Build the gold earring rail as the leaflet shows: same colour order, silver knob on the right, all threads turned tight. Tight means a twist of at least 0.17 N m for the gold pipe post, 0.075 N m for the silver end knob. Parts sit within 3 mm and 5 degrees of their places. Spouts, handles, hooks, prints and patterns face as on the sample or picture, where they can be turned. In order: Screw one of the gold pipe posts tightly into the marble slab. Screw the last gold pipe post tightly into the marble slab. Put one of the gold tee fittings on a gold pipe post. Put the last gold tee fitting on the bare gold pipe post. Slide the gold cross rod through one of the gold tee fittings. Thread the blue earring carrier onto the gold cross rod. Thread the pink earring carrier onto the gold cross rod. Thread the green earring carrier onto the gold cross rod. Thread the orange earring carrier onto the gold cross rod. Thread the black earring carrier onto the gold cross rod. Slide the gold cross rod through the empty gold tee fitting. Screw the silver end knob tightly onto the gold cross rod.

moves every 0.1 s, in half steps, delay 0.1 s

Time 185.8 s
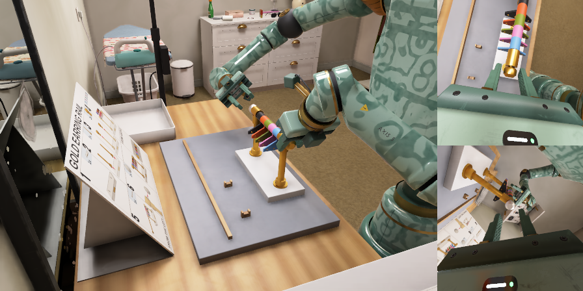C530 R518592472530499405573435524036e560550532 L539594411482581556595500531042e597574331

hold
L503488493
L508470479
L512450466
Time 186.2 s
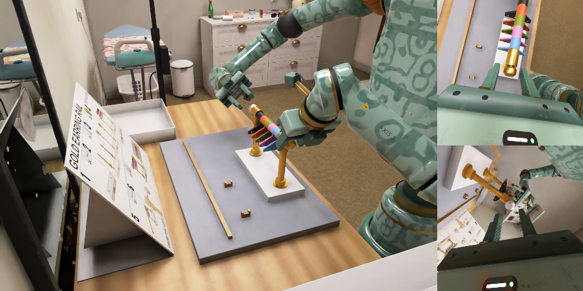C530 R518592472530499405573435524036e560550532 L539592410482581556595500531042e597574331

L514440458
L513442460
L511452468
L509468478
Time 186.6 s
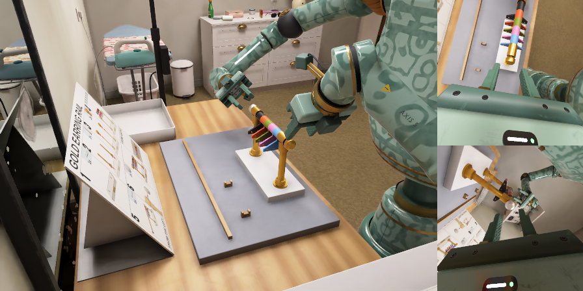C530 R518592472530499405573435524036e560550532 L542581402482581556595500531042e596567322

L505484489
hold
hold
hold
